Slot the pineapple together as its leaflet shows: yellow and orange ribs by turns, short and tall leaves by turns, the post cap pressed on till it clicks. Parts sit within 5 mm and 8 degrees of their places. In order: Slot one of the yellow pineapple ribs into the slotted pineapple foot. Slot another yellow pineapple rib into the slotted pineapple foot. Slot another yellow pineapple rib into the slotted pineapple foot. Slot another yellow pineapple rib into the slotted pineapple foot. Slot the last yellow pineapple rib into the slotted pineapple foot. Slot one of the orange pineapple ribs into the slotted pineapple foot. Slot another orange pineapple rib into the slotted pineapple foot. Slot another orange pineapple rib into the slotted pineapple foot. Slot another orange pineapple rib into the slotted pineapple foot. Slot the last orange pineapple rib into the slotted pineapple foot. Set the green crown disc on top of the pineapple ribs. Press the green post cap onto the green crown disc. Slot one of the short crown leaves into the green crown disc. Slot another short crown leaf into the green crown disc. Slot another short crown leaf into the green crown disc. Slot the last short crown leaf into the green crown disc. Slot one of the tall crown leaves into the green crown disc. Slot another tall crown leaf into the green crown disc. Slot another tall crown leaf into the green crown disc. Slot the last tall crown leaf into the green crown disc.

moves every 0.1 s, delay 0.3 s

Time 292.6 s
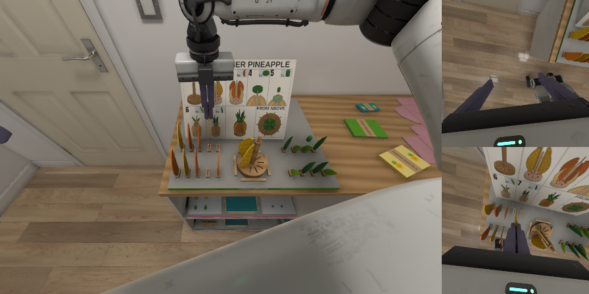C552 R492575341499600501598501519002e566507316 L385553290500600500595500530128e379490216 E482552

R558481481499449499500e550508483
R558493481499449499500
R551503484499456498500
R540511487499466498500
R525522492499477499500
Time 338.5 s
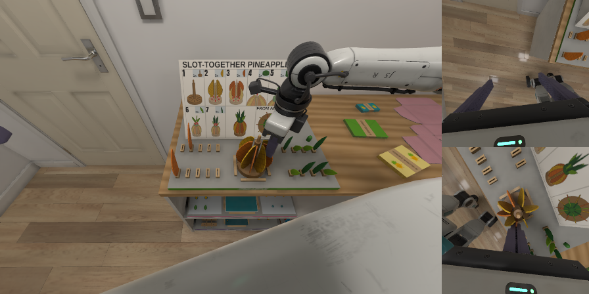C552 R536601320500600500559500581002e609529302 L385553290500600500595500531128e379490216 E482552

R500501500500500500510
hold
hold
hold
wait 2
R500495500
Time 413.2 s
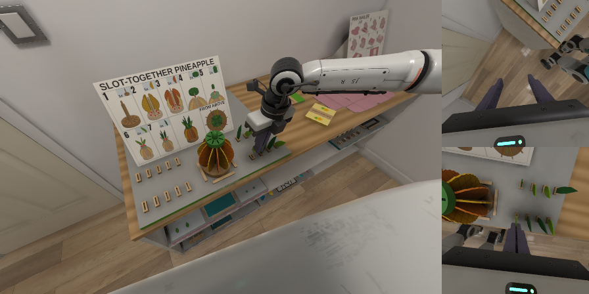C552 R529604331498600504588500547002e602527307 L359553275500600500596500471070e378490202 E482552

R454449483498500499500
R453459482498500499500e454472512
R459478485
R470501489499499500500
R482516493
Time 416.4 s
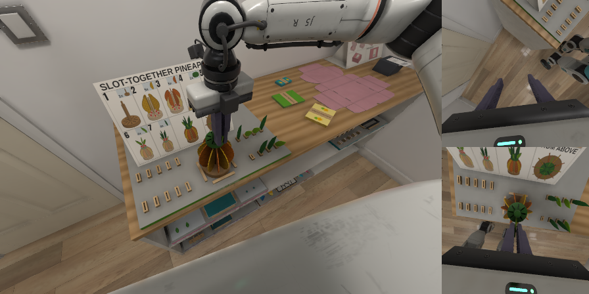C552 R498584320500600500588500547012e573515317 L359553275500600500596500471070e378490202 E482552

R500469500
R502461502
R508469511
R515484521500501500500
R524502534e520504496
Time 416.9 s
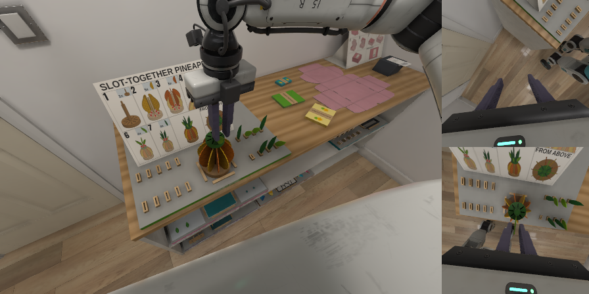C552 R498573320500600500588500547020e573510316 L359553275500600500596500471070e378490202 E482552

R532517544501500500500
R535533547502500501500
R535546547
R534552547502500500500
R532554543502500500500
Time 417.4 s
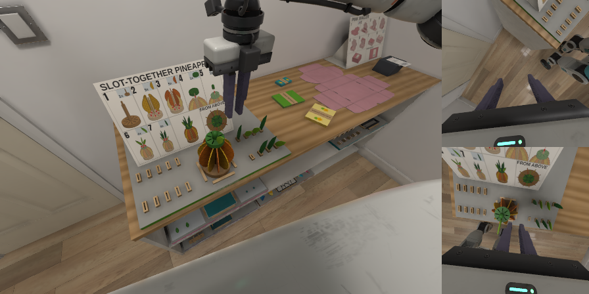C552 R510572337499600501588500547020e584514314 L359553275500600500596500471070e378490202 E482552

R524554532
R514554520502500500500
R506552510e499518502
R501548502
R499536500
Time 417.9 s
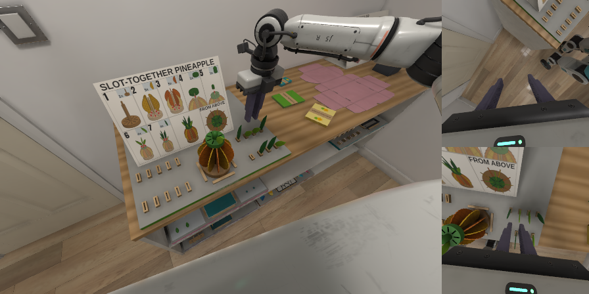C552 R527601358498600502588500547020e589529314 L359553275500600500596500471070e378490202 E482552

R499522500
R500510500
hold
R500500499
hold
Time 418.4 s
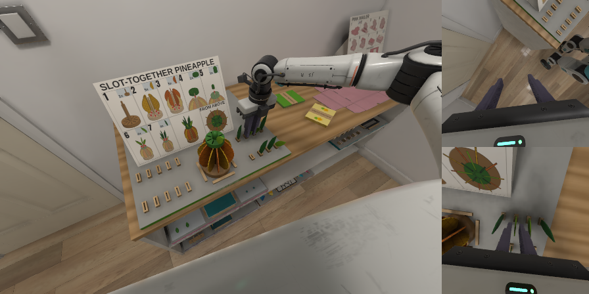C552 R527621360498600504588500547020e588535315 L359553275500600500596500471070e378490202 E482552

hold
hold
hold
R500500500500500501480
hold
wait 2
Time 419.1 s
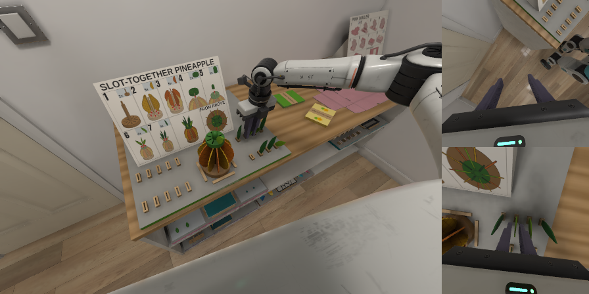C552 R528621360498600504588500547020e589535315 L359553275500600500596500471070e378490202 E482552

hold
hold
R500496500
R500489500
R499475500
R499460499500499499500
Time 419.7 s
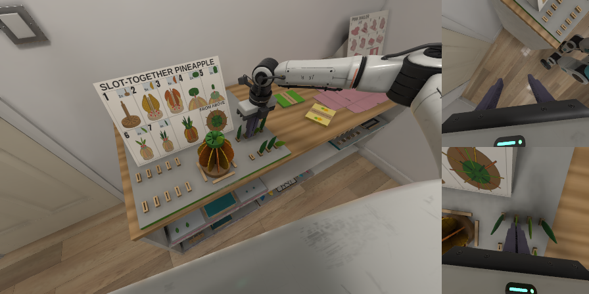C552 R528621360497600504588500547002e589535315 L359553275500600500596500471070e378490202 E482552

R495450495499491499500
R488445488499480499500
R481444480499468499500
R475445474499458499500e489476501
R473453471499452499500e485477502
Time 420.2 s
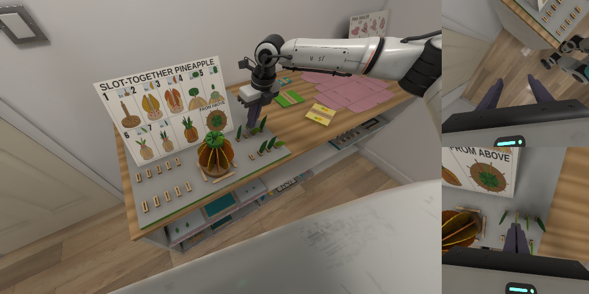C552 R526601358497600504583500556002e590526314 L359553275500600500596500471070e378490202 E482552

R472465469498450498500
R472478469499451498500
R473491470499452498500
R477500475499458499500
R482506482499468500500
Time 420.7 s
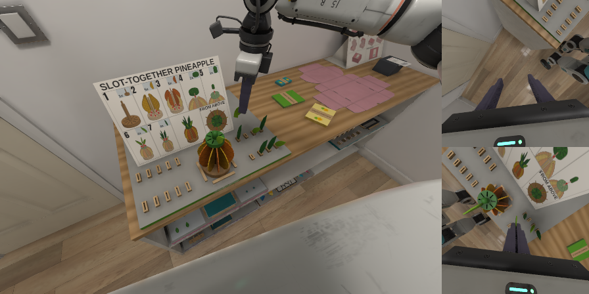C552 R512576343498600501512500599002e581516316 L359553275500600500596500471070e379490202 E482552

R489510489500481500500
R495513495500492500500
R499511499
R500506500
hold
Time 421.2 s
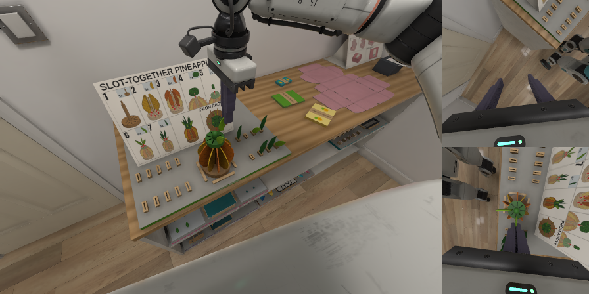C552 R502578332500600500454500589002e575518318 L359553275500600500596500471070e379490202 E482552

hold
hold
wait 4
R500502501
R500504501
R500505501
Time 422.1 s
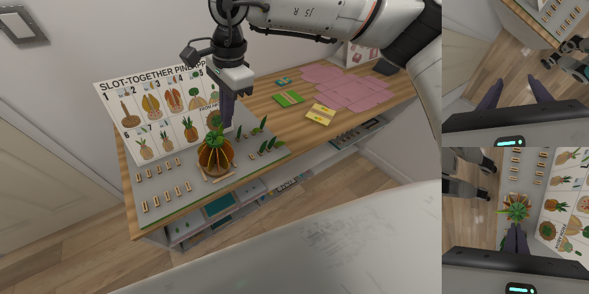C552 R502580332500600500453500588002e575519318 L359553275500600500596500471070e378490202 E482552

R500504500
R500504500
R500505500
R501505500
R501503500
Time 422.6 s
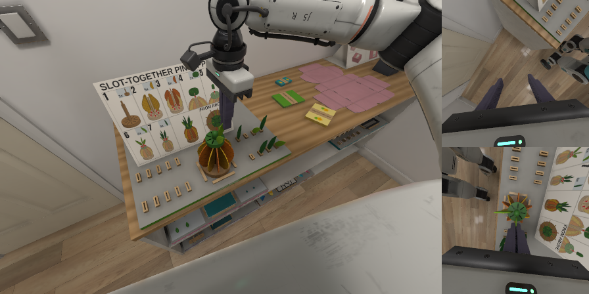C552 R502582333500600500453500588002e575520318 L359553275500600500596500471070e378490202 E482552

R500501500
hold
hold
R500500500500500500510
hold
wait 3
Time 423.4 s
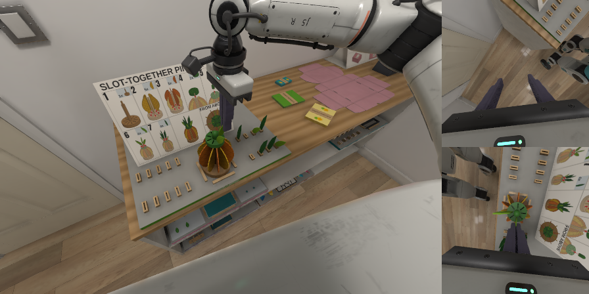C552 R502583333500600500453501588002e575521318 L359553275500600500596500471070e378490202 E482552

hold
R500495500
R500487500e500491498
R500476500500500500508e499486497
R500464500e497484497
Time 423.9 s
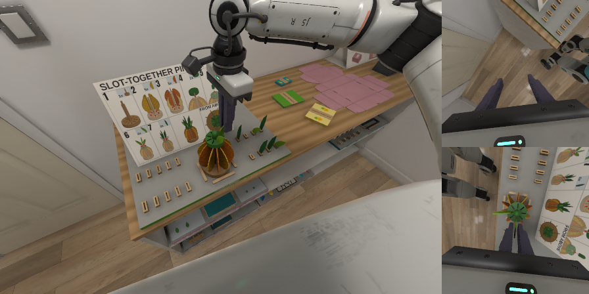C552 R502583333500600499453501588012e575520318 L359553275500600500596500471070e378490202 E482552

R504464504500506500500e501484496
R512476511500516500500
R522494520500528501500
R532511529500541501500
R537527535500549501500
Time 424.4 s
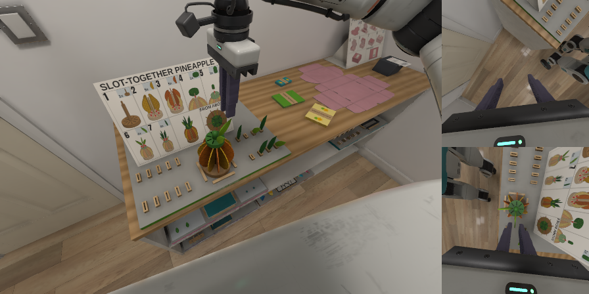C552 R504567335500600500464500593020e576513316 L359553275500600500596500471070e379490202 E482552

R539541537500551501500
R539549536501551501500
R538552536502551501500e520519494
R534553532502544501500e515518495
R526553524501533501500e507519499
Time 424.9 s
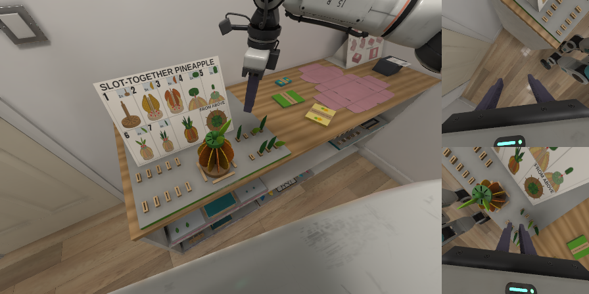C552 R524584353498600501551501586020e589521313 L359553275500600500596500471070e378490202 E482552

R515552515501521500500
R506550506502509500500
R501541501
R499527500
R499515500
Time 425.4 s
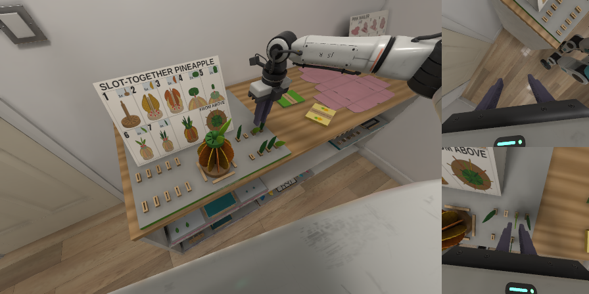C552 R536613364498600503589500546020e593532313 L359553275500600500596500471070e378490202 E482552

R499506500500500500500
hold
hold
hold
hold
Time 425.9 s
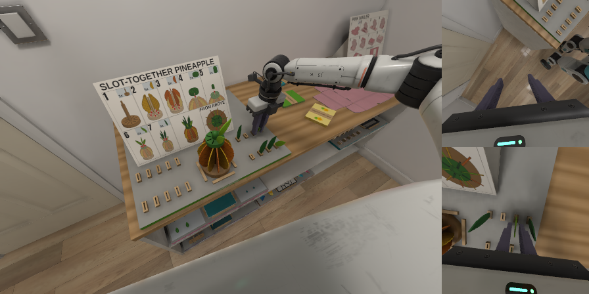C552 R536621365498600504589500546020e592535313 L359553275500600500596500471070e379490202 E482552

hold
hold
R500500500500500500480
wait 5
R500496500
R500488500
R500473500
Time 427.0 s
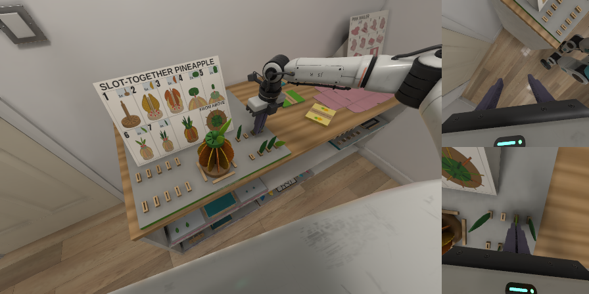C552 R536621365498600504589500546002e592535313 L359553275500600500596500471070e378490202 E482552

R499457500
R494447495499505500500
R486443488499513500500e496476500
R474442479499522499500e488470502
R463442470498532499500
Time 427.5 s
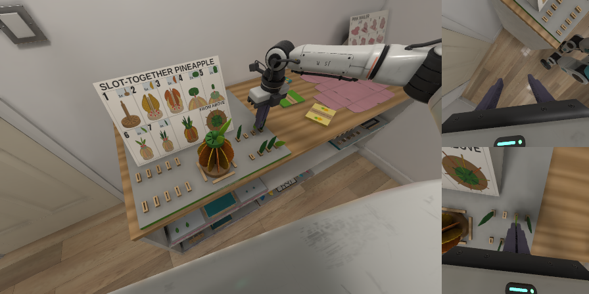C552 R536606364498600504589500545002e594529312 L359553275500600500596500471070e378490202 E482552

R456449465498538500500
R454461463498540500500
R454475462498541500500
R454489462498542500500
R454497463499541501500
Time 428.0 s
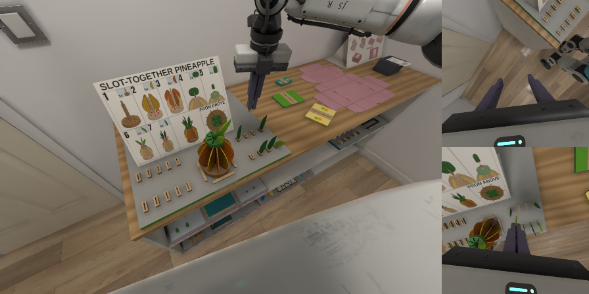C552 R518576350500600503600500492002e583513314 L359553275500600500596500471070e379490202 E482552

R454500464499540501500
R460500468499536502500e469486499
R470500476499527502500
R482505485499517501500
R492514494499508501500
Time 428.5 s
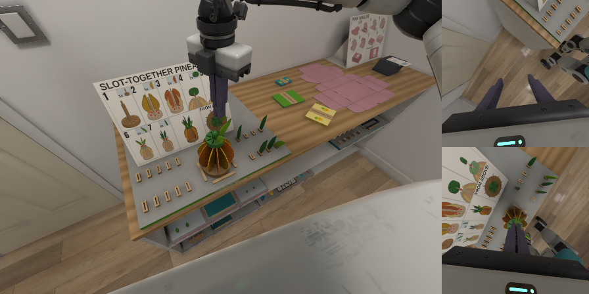C552 R492571329501600501565500424002e564505316 L359553275500600500596500471070e379490202 E482552

R498519499
R500519501
R500514500
R500506500
hold
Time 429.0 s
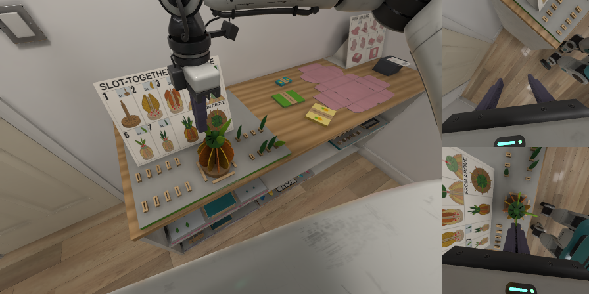C552 R485577324500600500547500412002e560507317 L359552275500600500596500471070e379490202 E482552

hold
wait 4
R500501500
R500503500
R500504500
R500504500
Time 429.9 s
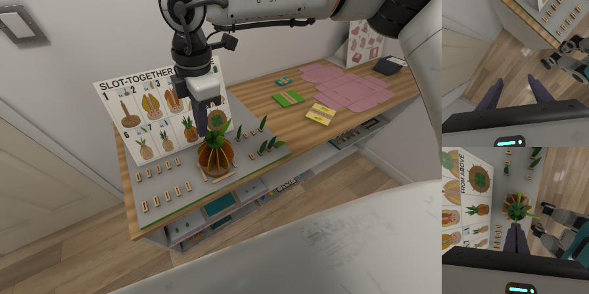C552 R485580324500600500547500412002e560507317 L359553275500600500596500471070e379490202 E482552

R500505500
R500505500
R500505500
R500504500
R500503500
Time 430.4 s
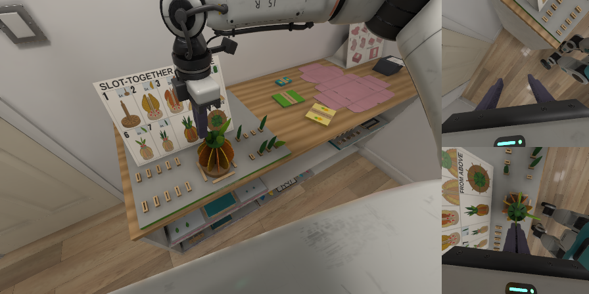C552 R485582324500600500547500412002e560508317 L359553275500600500596500471070e379490202 E482552

hold
hold
hold
R500500500500500500510
hold
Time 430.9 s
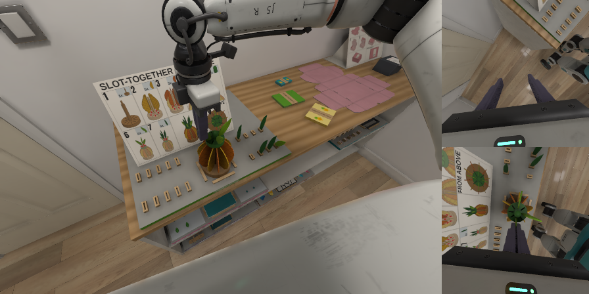C552 R485583324500600500547500412002e560509318 L359553275500600500596500471070e379490202 E482552

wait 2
R500496500
R500487500
R501475500500500500508
R501464500
R507464502500496500500
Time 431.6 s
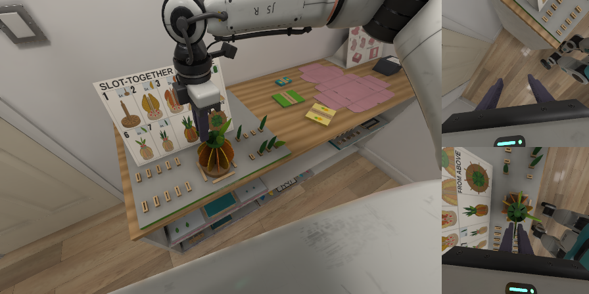C552 R485582324500600500547500412012e560508317 L359553275500600500596500471070e379490202 E482552

R518475505501489499500
R532488510501480499500
R546496515500472499500
R554500517500467499500
R557500517501465499500
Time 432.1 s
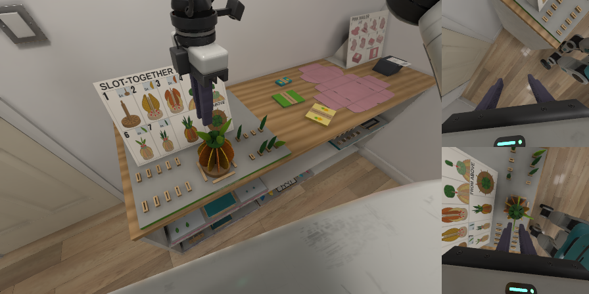C552 R491566325500600501558501418020e568504315 L359553275500600500596500471070e379490202 E482552

R557505517501464499500
R556515518501464499500e545517484
R556527518501464499500
R556540518501464499500
R555550517501465499500
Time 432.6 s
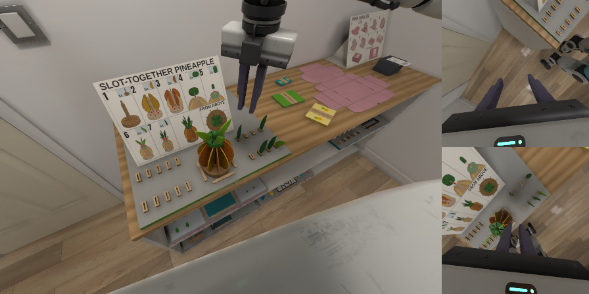C552 R521568335500600502595501470020e594513309 L359553275500600500596500471070e378490202 E482552

R553553516501467500500
R543552513501473500500
R529552509501481500500
R515552506501489500500
R506550502e499509501
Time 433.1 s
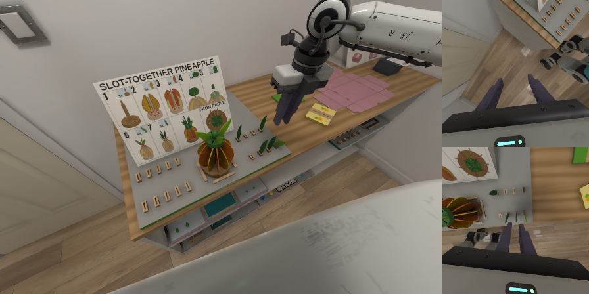C552 R551593344498600503594501534020e614528296 L359553275500600500596500471070e378490202 E482552

R501541500
R499527501
R499515500501500500500
R500506500
hold
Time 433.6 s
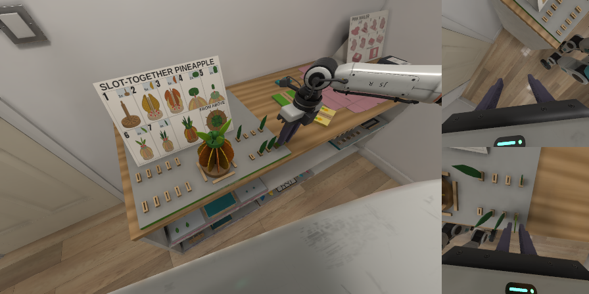C552 R557619346498600503588501547020e614534296 L359553275500600500596500471070e378490202 E482552

hold
hold
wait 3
R500500500500500500480
hold
hold
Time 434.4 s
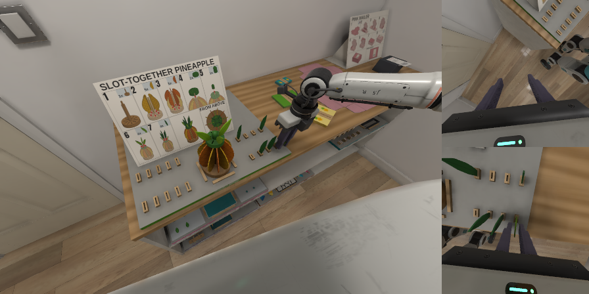C552 R557621346498600504588500547020e614535296 L359553275500600500596500471070e378490202 E482552

hold
hold
hold
R500496500
R500488500
R500476500
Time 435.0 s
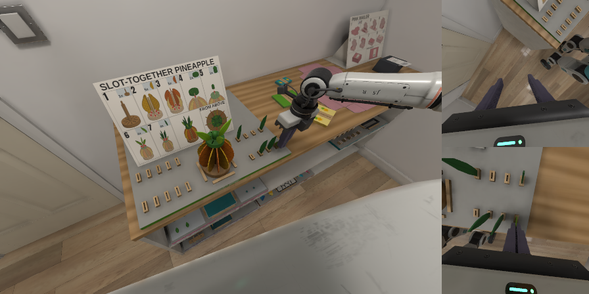C552 R557621346498600504588500547002e614535296 L359553275500600500596500471070e378490202 E482552

R500461500
R496451499499495499500
R490447498499487499500
R481445497499476499500e490481509
R472444496499464499500
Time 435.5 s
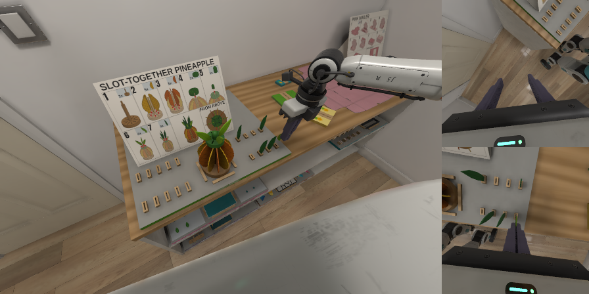C552 R557604346497600504587500549002e616531295 L359553275500600500596500471070e378490202 E482552

R466445495499456499500
R463448494499452499500
R463456494499451500500
R463469494499451500500
R463483495500451499500e470489517
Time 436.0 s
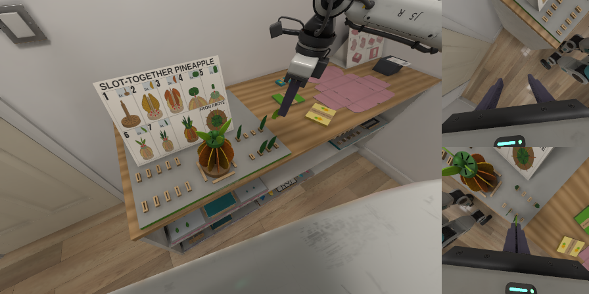C552 R541573344497600501534500594002e605520303 L359552275500600500596500471070e379490202 E482552

R462494495501450499500e470491515
R462499495500450500500e471496514
R463500495500451500500e471499513
R464501495501451500500e469499512
R463500495501450500500e469499510
